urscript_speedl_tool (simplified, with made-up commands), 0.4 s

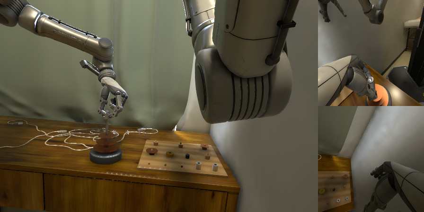R 181 -47 567, 0 100 0, 69 0 73, 104, tips 9 -10 133, 25 112 135, 7 113 135, -11 113 131. L -167 172 658, -16 93 -32, -88 1 48, 3, tips 18 -37 122, 19 -65 123, 7 -49 67, -11 -46 60. Camera 323, 1 18 98, 100 -7 0

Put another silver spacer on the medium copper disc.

right: speedl(in_tool([0.000, 0.000, 0.000, 0.00, 0.00, 0.00]), a=5)
right: rq_move(0)
right: set_thumb([0.000, 0.000, 0.000])
right: set_index([0.000, 0.000, 0.000])
right: set_middle([0.000, 0.000, 0.000])
right: set_ring([0.000, 0.000, 0.000])
left: speedl(in_tool([-0.006, 0.000, 0.020, 0.00, 0.00, 0.00]), a=5)
left: rq_move(255)
left: set_thumb([0.000, 0.000, 0.000])
left: set_index([0.000, 0.000, 0.000])
left: set_middle([0.000, 0.000, 0.000])
left: set_ring([0.000, 0.000, 0.000])
